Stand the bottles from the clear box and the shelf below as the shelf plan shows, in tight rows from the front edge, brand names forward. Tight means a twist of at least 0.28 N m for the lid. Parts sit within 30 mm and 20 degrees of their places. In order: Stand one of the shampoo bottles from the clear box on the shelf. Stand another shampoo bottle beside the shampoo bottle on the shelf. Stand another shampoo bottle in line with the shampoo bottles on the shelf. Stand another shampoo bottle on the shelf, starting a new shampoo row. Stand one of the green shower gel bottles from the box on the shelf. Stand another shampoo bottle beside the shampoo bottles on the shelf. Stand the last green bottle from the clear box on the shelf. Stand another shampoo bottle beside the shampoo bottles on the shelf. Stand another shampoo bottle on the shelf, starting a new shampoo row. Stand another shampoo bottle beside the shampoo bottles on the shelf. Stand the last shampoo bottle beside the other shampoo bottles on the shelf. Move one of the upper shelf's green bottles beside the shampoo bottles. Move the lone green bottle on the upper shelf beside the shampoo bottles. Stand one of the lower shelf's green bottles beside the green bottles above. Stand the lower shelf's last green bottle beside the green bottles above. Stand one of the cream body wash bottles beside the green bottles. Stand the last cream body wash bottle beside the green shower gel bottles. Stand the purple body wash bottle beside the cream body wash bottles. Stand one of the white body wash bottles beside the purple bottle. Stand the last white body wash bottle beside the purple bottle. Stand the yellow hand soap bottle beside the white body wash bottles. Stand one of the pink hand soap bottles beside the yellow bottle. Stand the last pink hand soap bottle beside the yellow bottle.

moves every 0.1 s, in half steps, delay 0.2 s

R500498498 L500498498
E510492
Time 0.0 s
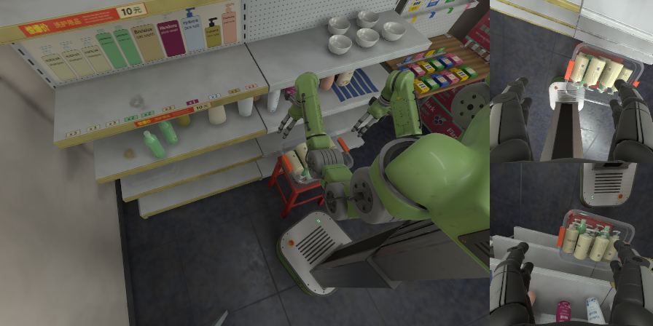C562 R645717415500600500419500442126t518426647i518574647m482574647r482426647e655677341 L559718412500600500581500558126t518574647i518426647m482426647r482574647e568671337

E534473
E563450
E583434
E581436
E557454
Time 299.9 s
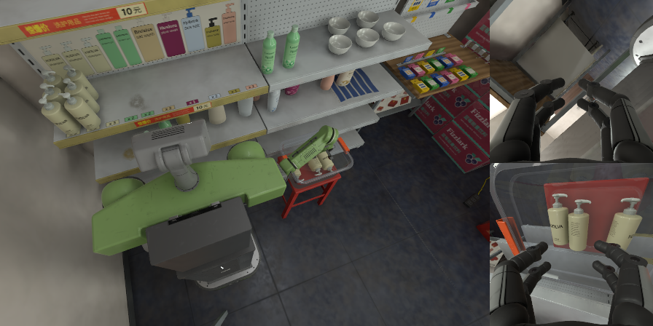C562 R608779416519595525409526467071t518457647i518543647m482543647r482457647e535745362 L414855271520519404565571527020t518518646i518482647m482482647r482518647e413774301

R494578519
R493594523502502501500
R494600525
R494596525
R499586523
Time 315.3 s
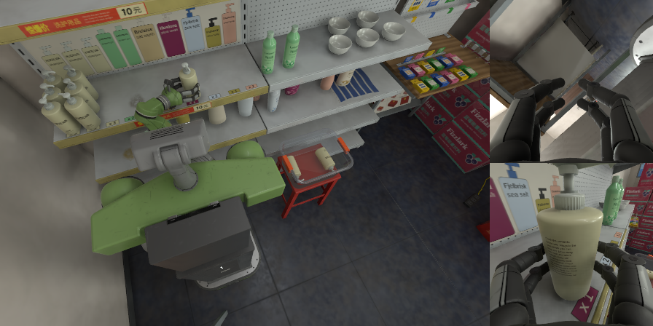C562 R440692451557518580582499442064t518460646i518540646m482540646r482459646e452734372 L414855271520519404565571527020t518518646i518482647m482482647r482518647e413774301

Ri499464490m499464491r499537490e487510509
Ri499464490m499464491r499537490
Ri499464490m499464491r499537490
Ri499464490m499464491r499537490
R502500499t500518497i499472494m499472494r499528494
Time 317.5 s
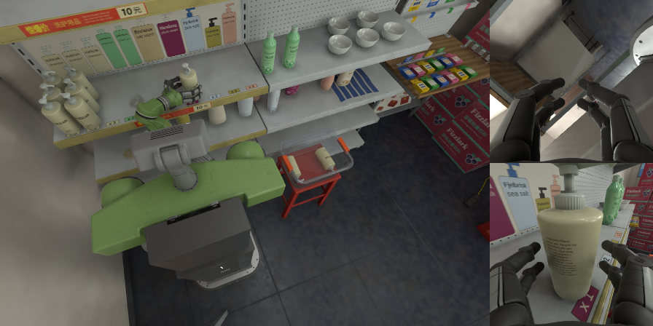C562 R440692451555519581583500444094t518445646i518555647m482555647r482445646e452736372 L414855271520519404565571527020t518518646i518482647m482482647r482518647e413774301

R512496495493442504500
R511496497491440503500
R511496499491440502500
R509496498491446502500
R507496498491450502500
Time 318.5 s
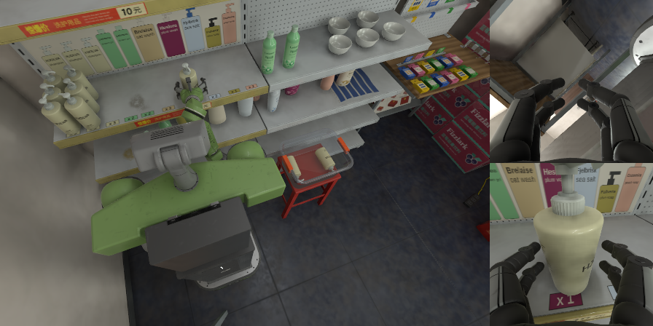C562 R441692450472532590595499530094t518445646i518555647m482555647r482445646e477743374 L414855271520519404565571527020t518518646i518482647m482482647r482518647e413774301

R504498501494456498500
R504498501496454499500
R506496502496454499500
R506498502498452499500
R503498503498448499500
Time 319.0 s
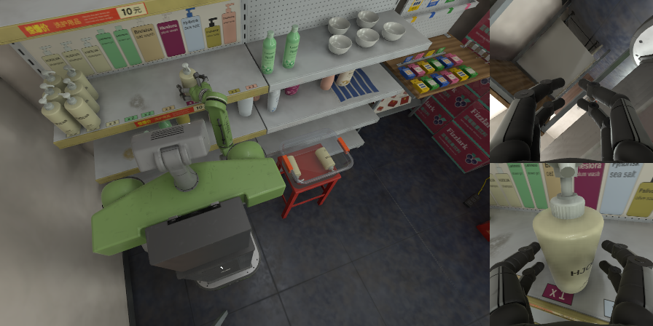C562 R441691450441536572577500564094t518445646i518555647m482555647r482445646e490740380 L414855271520519404565571527020t518518646i518482647m482482647r482518647e413774301

R503498503500444500500
R503498503500442500500e534472548
R503500505500440500500
R503498505499436502500
R501498504499436502500
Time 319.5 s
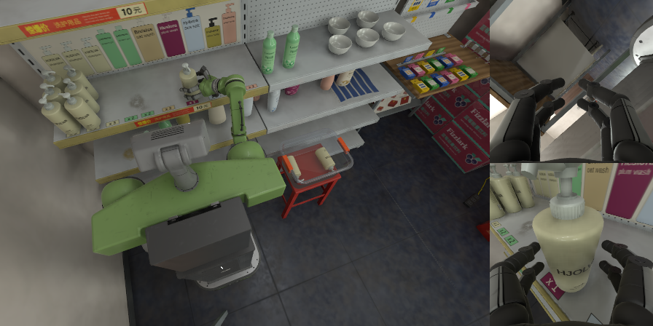C562 R442691451415538536539500592094t518445646i518555647m482555647r482445646e499733391 L414855271520519404565571527020t518518646i518482647m482482647r482518647e413774301

R501498504500436500500
R499498504500438500500
R499496504499442502500
R497498503500454500500
R497498503500466500500e489428522
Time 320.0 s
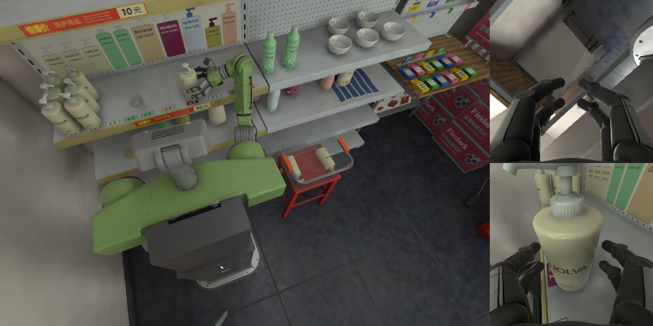C562 R442691451409538484482500598094t518445646i518555647m482555647r482445646e501716405 L414855271520519404565571527020t518518646i518482647m482482647r482518647e413774301

R498498499500478500500e493438504
R499498496 Le501500498
hold
hold
hold
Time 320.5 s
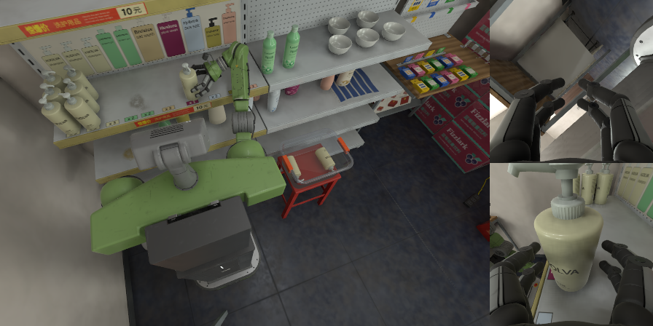C562 R442691452415537464461500592094t518445646i518555647m482555647r482445646e499705407 L414855271520519404565571527020t518518646i518482647m482482647r482518647e413774301

hold
hold
R497500497
hold
hold
hold
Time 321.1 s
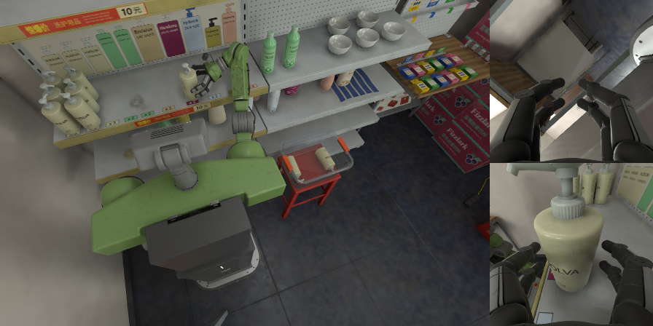C562 R441691452415537464461500592094t518445646i518555647m482555647r482445646e499705407 L414855271520519404565571527020t518518646i518482647m482482647r482518647e413774301

Rt500506500i500496500m500497500r500504500
Rt500508500i500495500m500495500r500506500
Rt500506500i500495500m500495500
Rt500502500i500495500m500495500r500506500
Ri500495500m500495500r500506500
Ri500495500m500495500r500506500
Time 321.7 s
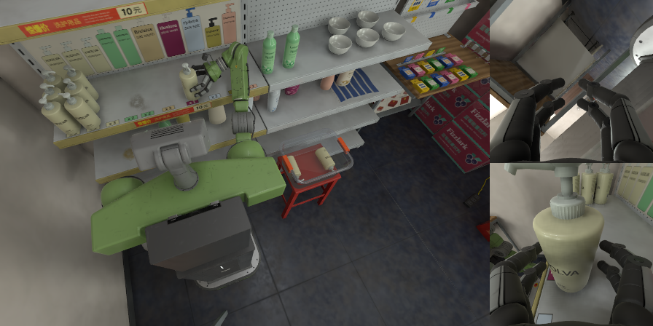C562 R441691452415537464461500592082t518452646i518550646m482550647r482450646e499705407 L414855271520519404565571527020t518518646i518482647m482482647r482518647e413774301

Rt500502500i500495500m500495500r500506500
Rt500503500i500495500m500495500r500505500
Rt500504500i500495500m500495500r500501500
Rt500504500i500495500m500495500
Rt500505500i500495500m500495500
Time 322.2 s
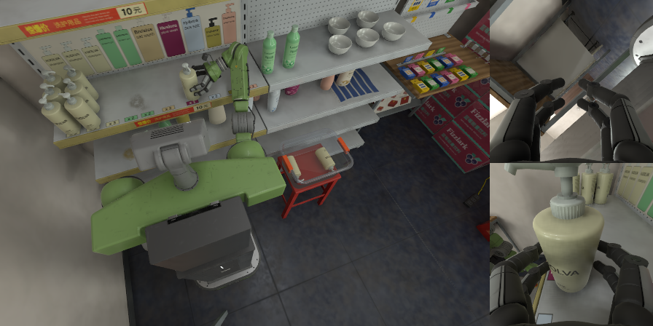C562 R441691452415537464461500592073t518454646i518543646m482543647r482457646e499705407 L414855271520519404565571527020t518518646i518482647m482482647r482518647e413774301

Rt500505500i500500501m500501500
Rt500505500i500492500m500492500r500509500
Rt500515498i500478496m500478496r500523497
Rt500524495i500465490m500465491r500535492
Rt500526494i500463488m500463489r500537490
Ri500464489
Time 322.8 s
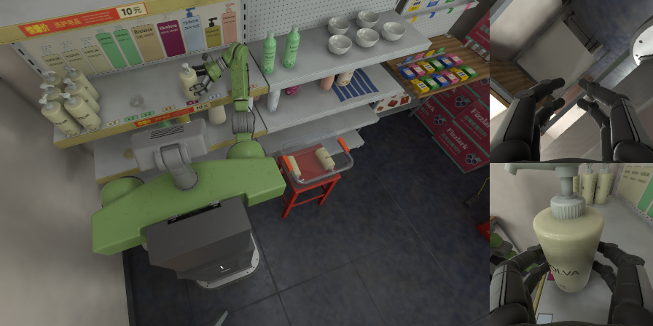C562 R441691452415538464461500592064t518459646i518539647m482539646r482459646e499705407 L414855271520519404565571527020t518518646i518482647m482482647r482518647e413774301

Rt500525495
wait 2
R502488499
R502476499
R499462496502504501500
R492460493504510499500
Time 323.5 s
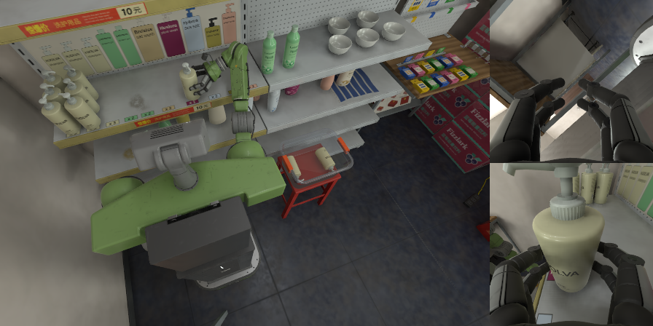C562 R441690452415538464461500592064t518459646i518539646m482539646r482459646e499704407 L414855271520519404565571527020t518518646i518482647m482482647r482518647e413774301

R478460489508520500500
R462466487509530498500
R442470485504538499500
R424472483499540502500
R406472480494540505500
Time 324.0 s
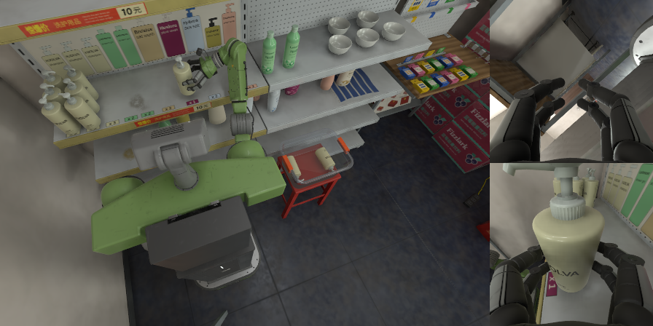C562 R433682451410540484481496598064t518459646i518539646m482539646r482459646e496709404 L414855271520519404565571527020t518518646i518482647m482482647r482518647e413774301

R392476476490538505500
R381480471489536507500
R378484468489534507500
R379488466494530507500
R381492466496528507500
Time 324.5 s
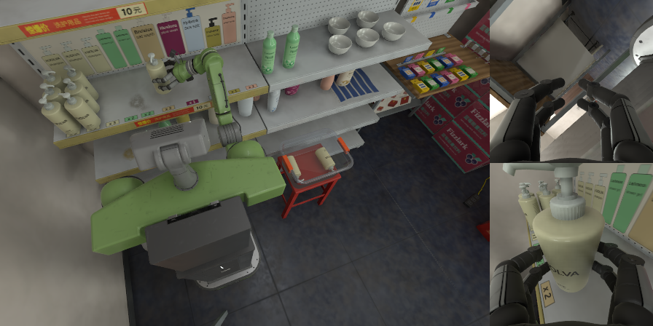C562 R405677446408537512514504599064t518459646i518539646m482539646r482459646e481715396 L414855271520519404565571527020t518518646i518482647m482482647r482518647e413774301

R384498469498528506500
R388504475501528502500e422514462
R389514486504528499500
R391522495506528495500
R405530503504526493500
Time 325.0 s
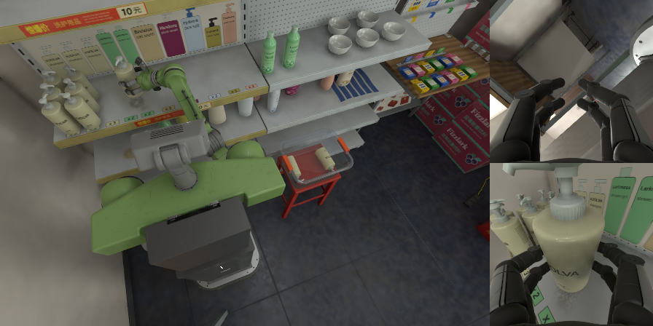C562 R374678442413534535539505592064t518459646i518539646m482539646r482459646e461718386 L414855271520519404565571527020t518518646i518482647m482482647r482518647e413774301

R425530505502520492500
R460520503502512494500
R488504498
hold
hold
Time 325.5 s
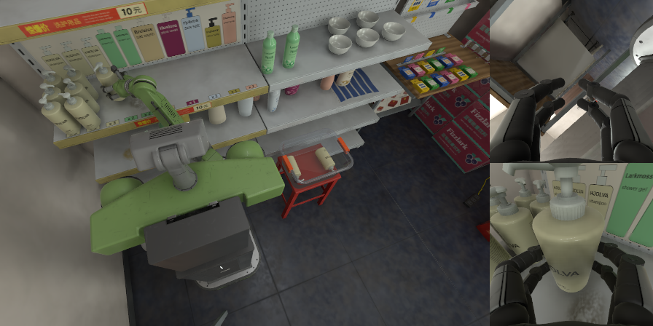C562 R358684443421538548552500585064t518459646i518539646m482539646r482459646e450716381 L414855271520519404565571527020t518518646i518482647m482482647r482518647e413774301

hold
hold
R488502505
R475506513
R464510523500502500500
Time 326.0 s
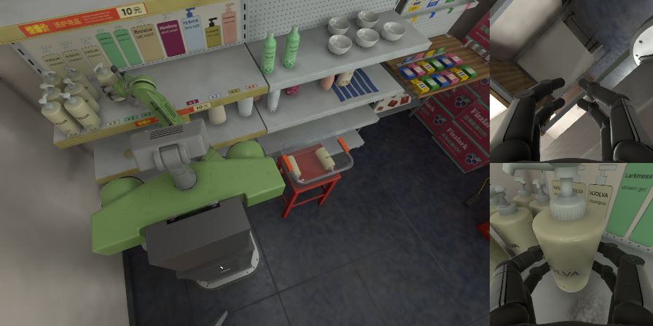C562 R357684444421538548552500585064t518459646i518539646m482539646r482459646e450716382 L414855271520519404565571527020t518518646i518482647m482482647r482518647e413774301

R459510525
R455510526499502502500
R455510526501502502500
R462508524502502501500
R470506518
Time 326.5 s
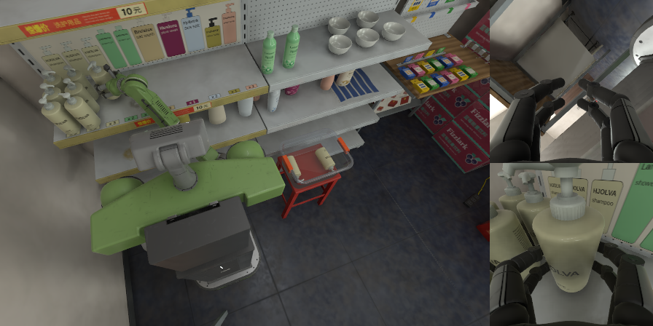C562 R345688451422538549553501585064t518459646i518539646m482539646r482459646e444711384 L414855271520519404565571527020t518518646i518482647m482482647r482518647e413774301

R477502514499502502500
R484504510
R494502505
R502504501
R504500499
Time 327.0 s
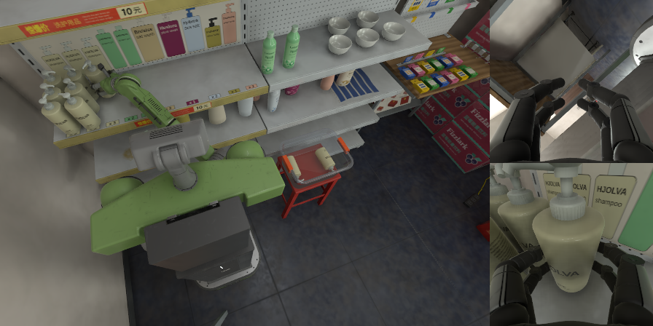C562 R339691455422538550554501584064t518459646i518539646m482539646r482459646e441707385 L414855271520519404565571527020t518518646i518482647m482482647r482518647e413774301

R505500497
hold
hold
R504496499
hold
hold
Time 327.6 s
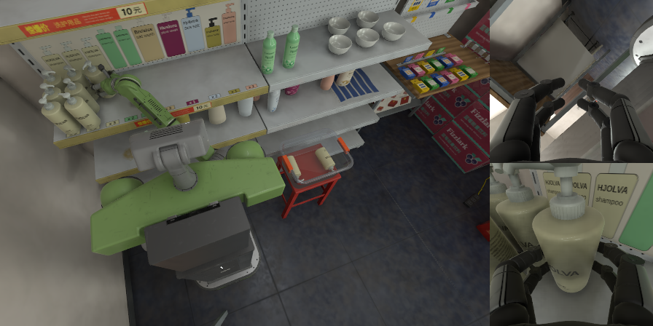C562 R339691455422538550554501584064t518459646i518539646m482539646r482459646e442708385 L414855271520519404565571527020t518518646i518482647m482482647r482518647e413774301

hold
R502498499t500521496i500469492m500469493r500532493
Rt500509499i500487498m500487498r500514498
Rt500499500i500500501m500500501r500499500
Rt500499500i500501500m500501500
Rt500499500i500501500m500501500r500499500
Rt500499500i500502500m500502500r500499500
Rt500497500i500504500m500504500r500497500
Rt500496500r500496500
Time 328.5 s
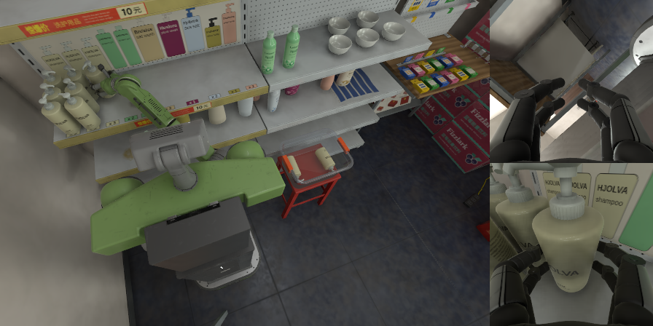C562 R339691455422538550554501584069t518456646i518541647m482542647r482456646e441708385 L414855271520519404565571527020t518518646i518482647m482482647r482518647e413774301

Rt500498500i500503500m500503500r500498500
Ri500502500m500502500
R505498497t500501500r500501500
R516498490
R530498482
R547496470
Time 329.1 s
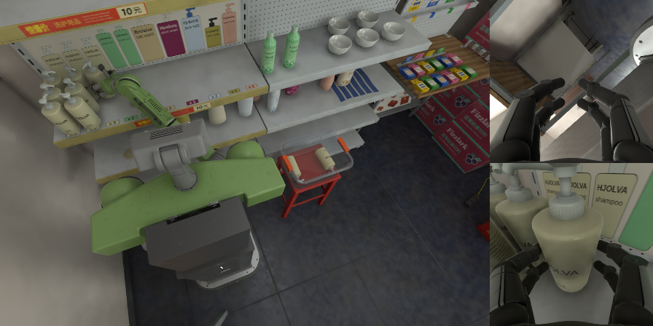C562 R339691455422538550554501584076t518453646i518545647m482545647r482454646e442709385 L414855271520519404565571527020t518518646i518482647m482482647r482518647e413774301

R560492461
R578486456502500499500
R595480455504500499500
R607460476515498498500
R611436504526498497500
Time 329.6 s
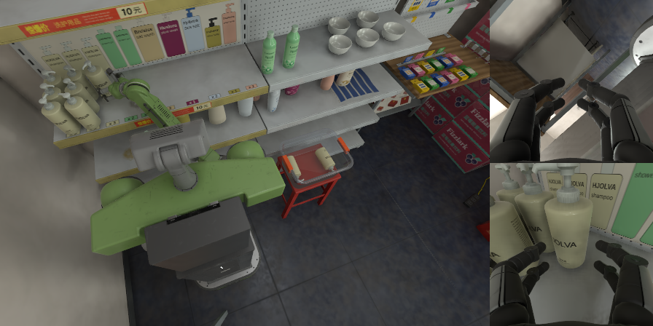C562 R354690446422537551554499584076t518454646i518545647m482546647r482454646e451719380 L414855271520519404565571527020t518518646i518482647m482482647r482518647e413774301

R610422522537498496500
R612422525541498496500
R615424522543498494500
R621426515543500494500
R623432508546502493500
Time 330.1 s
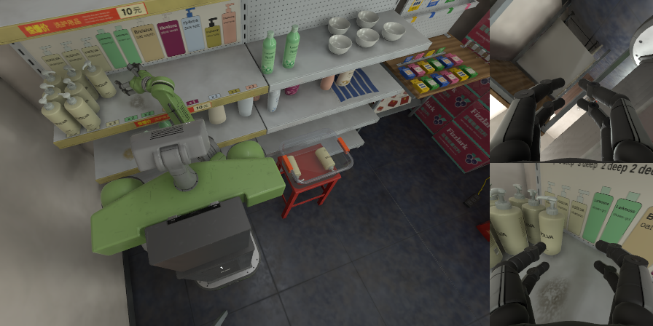C562 R382673448422524558552475581076t518454646i518545647m482546647r482454646e463723383 L414855271520519404565571527020t518518646i518482647m482482647r482518647e413774301

R625438502550504492500
R628446499553506489500
R629452495554508487500
R632462491555512485500
R634472490555514483500
